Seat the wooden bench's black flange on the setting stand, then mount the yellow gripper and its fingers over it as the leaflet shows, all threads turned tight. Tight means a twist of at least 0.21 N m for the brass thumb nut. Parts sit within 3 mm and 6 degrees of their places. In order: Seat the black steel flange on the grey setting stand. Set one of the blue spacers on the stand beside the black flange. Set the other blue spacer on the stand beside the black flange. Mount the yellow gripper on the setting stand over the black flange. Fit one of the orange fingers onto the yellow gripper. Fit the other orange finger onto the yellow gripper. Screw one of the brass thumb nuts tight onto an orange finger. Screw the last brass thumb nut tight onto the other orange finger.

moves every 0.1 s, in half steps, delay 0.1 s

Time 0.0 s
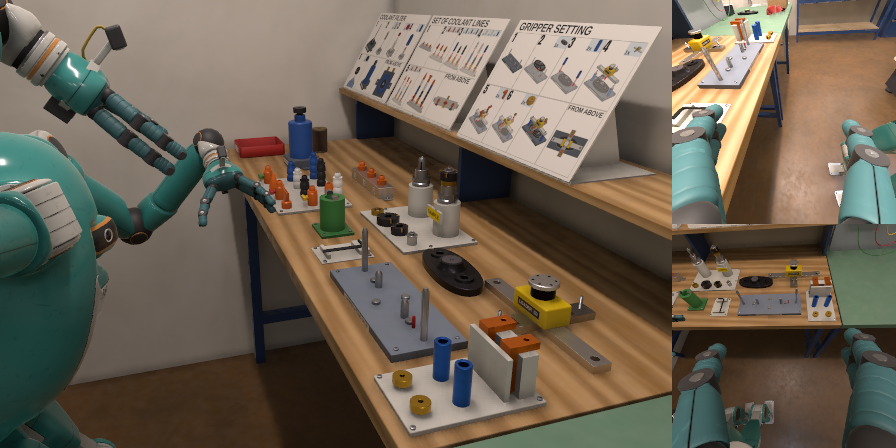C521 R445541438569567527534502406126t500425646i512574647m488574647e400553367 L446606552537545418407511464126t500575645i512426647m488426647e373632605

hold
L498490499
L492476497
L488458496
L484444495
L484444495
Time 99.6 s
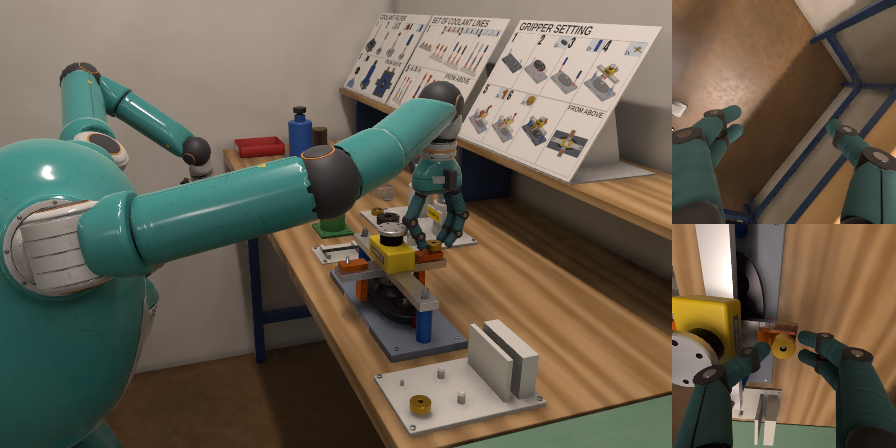C521 R541601494500600500585500553030t500476645i512523647m488523646e495556436 L419641626508594533555468577094t500556646i512446647m488445647e353544607

hold
hold
R500500500500504500500t500504500i500495499m500497500
R501500498500506500500t500509500m500491500
R501500498500510500500t500505500i500494500m500494500
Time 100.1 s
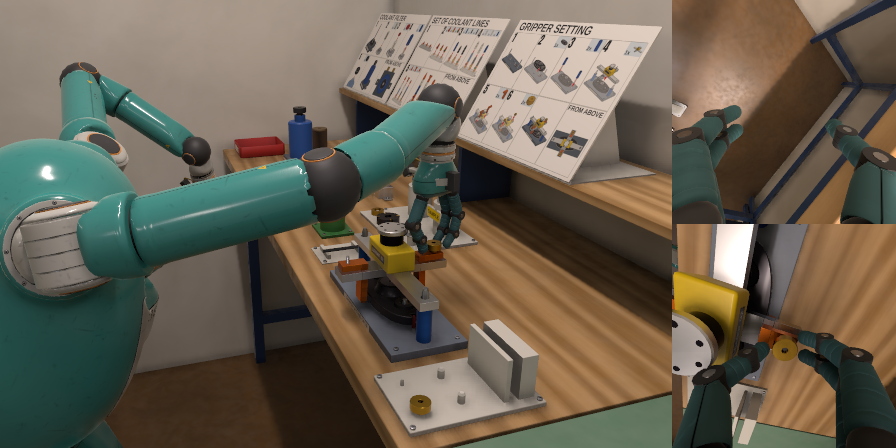C521 R540601494500600500579500561030t500476645i512523647m488523646e495556435 L419641626508594533555468577094t500556646i512446647m488445647e353544607

R500500500500518500500t500505500i500496500
R500500500500534500500t500501500i500501500m500499500
R499500502500552500500t500510496i500494498m500493498
R498502503500582500500t500520491i500487495m500486495
R498504506501608498500t500527486i500481492m500482492
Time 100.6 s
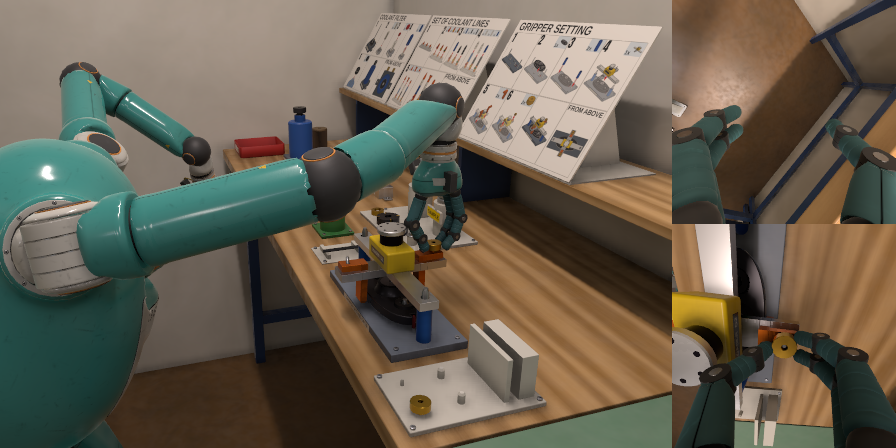C521 R541601493499600500592501539020t500480646i512519646m488517646e495556436 L420641625508594533555468577094t500556646i512446647m488445647e353544607

R497506508500620497500t500526487m500487494e500494497
R500502507500620497500t500526487i500480492m500487494
R501498506501620498500
R501498506501622498500
R502498504501622498500t500524489
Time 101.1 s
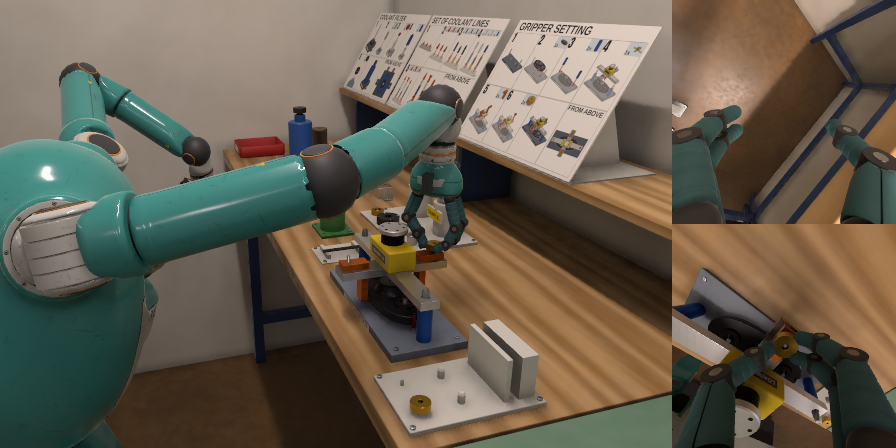C521 R540602494499600500579500439016t500483645i512519646m488513645e495555436 L419641625508594533555468577094t500556646i512446647m488445647e353544607

R503498502501622498500
R504498501501622498500
R504498501500622500500
R506498499500620500500
R505498496501620498500
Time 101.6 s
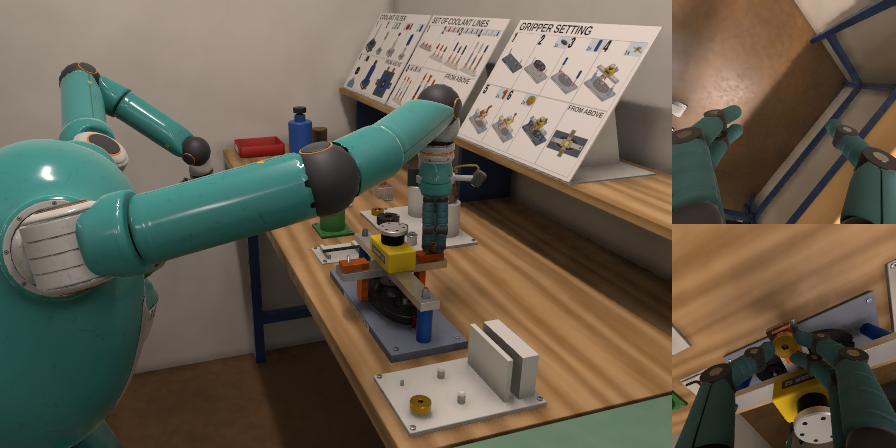C521 R540602495500600500479500402016t500483645i512519646m488513645e495554436 L419641626508594533555468577094t500556646i512446647m488445647e353544607

R504500495501622498500
R504500495500622500500
R504500495502622501500
R501500496500622500500
R499500494500622500500
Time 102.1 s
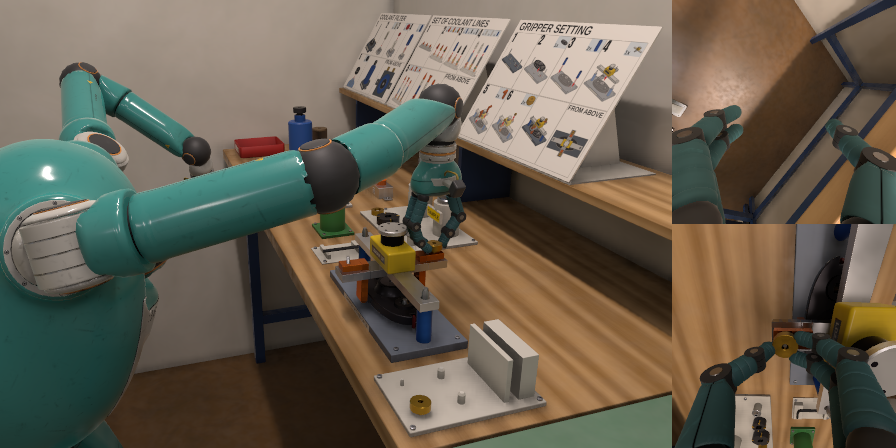C521 R541602495500600500403500476016t500483645i512519646m488513645e495553436 L419641626508594533555468577094t500556646i512446647m488445647e353544607

R499502494500622500500
R496500495500622500500
R495500496500620500500
R495502496502614501500e499492494
R492502497502608501500
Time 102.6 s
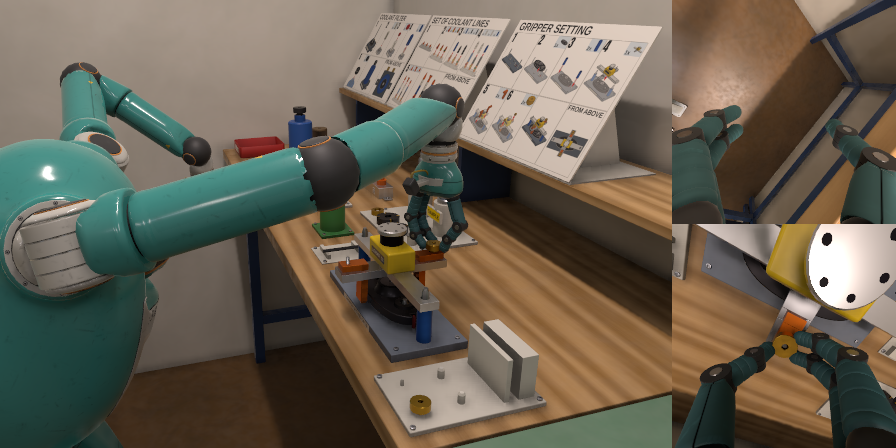C521 R542601494501600499436501576016t500482645i512518646m488513645e494552436 L420641626508594533555469577094t500556646i512446647m488445647e353544607

R490500497500596503500i500478491m500490497
R490500500500584503500
R493500502500574500500m500487495
R492500504500562500500
R492500504500538503500
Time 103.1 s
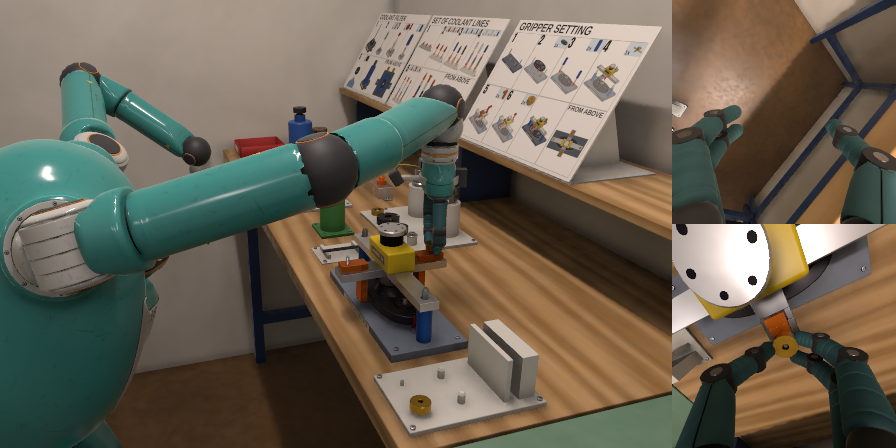C521 R542602493501600499514500599016t500483645i512519646m488513645e494551435 L420641625508594533555468577094t500556646i512446647m488445647e353544607

R492500504
R494500505500504500500
hold
hold
R495500504500494500500t500519492i500484494m500489496
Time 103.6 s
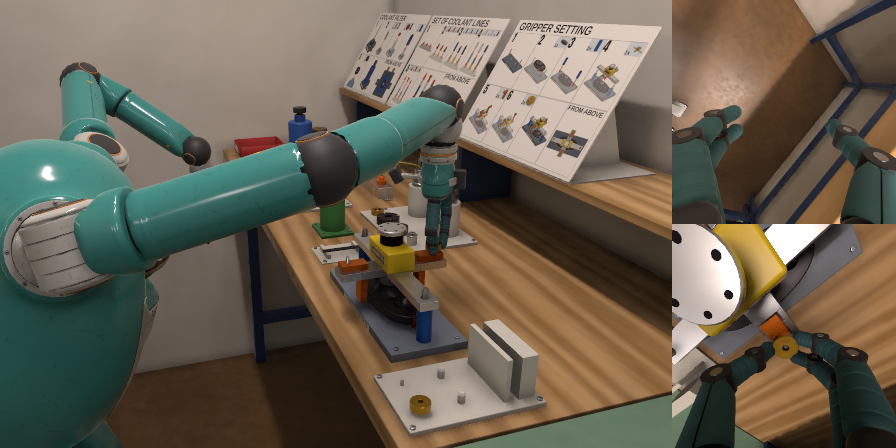C521 R541602493500600499531500595016t500483645i512518646m488514645e494550435 L420641625508594533555468577094t500556646i512446647m488445647e353544607

R495498504500484500500t500506498i500494498m500496499
R495494506500464503500t500499500i500501500m500501500
R495490506499442502500t500498500i500502500m500502500
R495490506500414500500t500497500i500503500m500504500
R495492504500392500500t500497500i500504500m500504500
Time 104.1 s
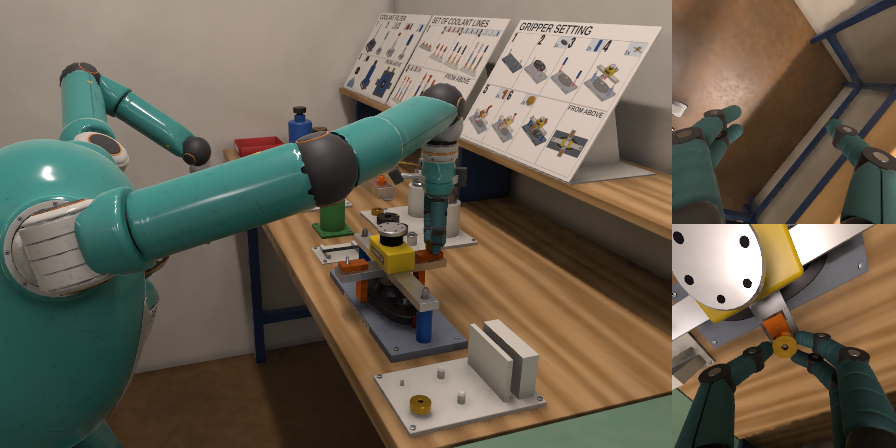C521 R541601494500600499506501600021t500479646i512520647m488516646e494550436 L420641626508594533555468577094t500556646i512446647m488445647e353544607

R497498500500382500500t500499499i500502500
R500502500500380500500t500499499i500501500
R503502500500380500500
R502502501498382499500
R502506501498382499500m500502500
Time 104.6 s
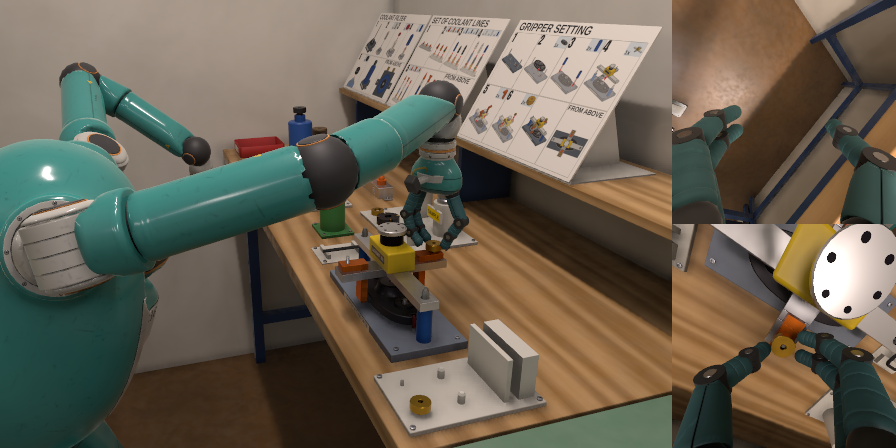C521 R541600494500600500415500553027t500477645i512523647m488519646e494552435 L419641626508594533555468577094t500556646i512446647m488445647e353544607

R502510501500388500500t500499500i500501500m500503500
R501508498500430500500
hold
hold
Ri500502500
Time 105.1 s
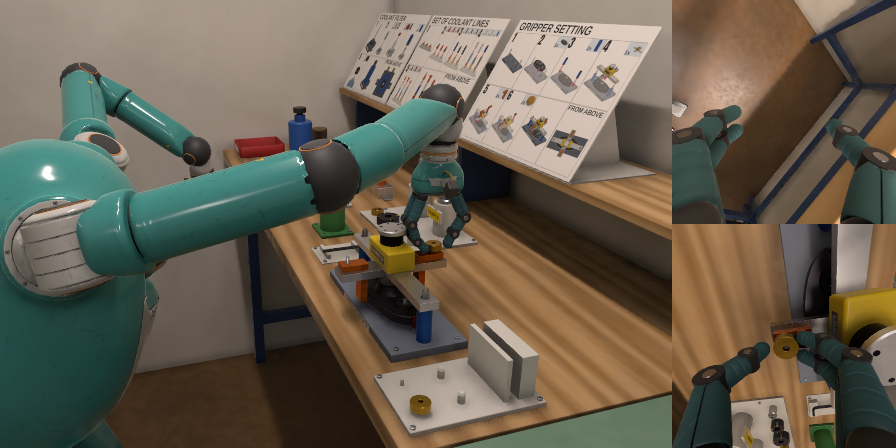C521 R541601494500600500402500481029t500476645i512522646m488522646e495553436 L420641626508594533555469577094t500556646i512446647m488445647e353544607

Rt500503500i500497500m500497500
Rt500509500i500496500
R498500499501504498500i500496500m500497500
R500500500501512498500t500504500i500495500m500496500
R500500500500520500500t500498500i500501500m500497501
R500500500500534500500m500496501
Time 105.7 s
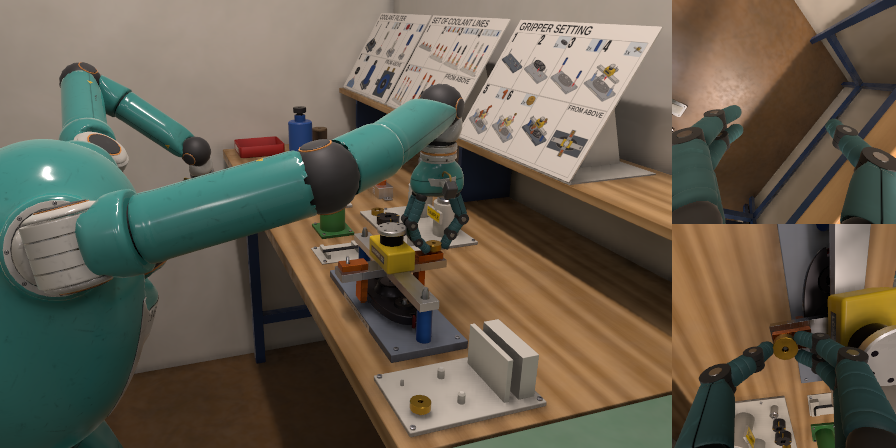C521 R541601494500600500401500484021t500481646i512519647m488519646e495553436 L419641626508594533555468577094t500556646i512446647m488445647e353544607

R500500500500552500500t500507498i500496498m500498499
R499502502501580498500t500517494i500488496m500490496
R499500502500604497500t500524490i500482493m500484493
R498500499500614500500t500519492i500486495m500488495
R498500499500616500500t500521491i500485495m500487495
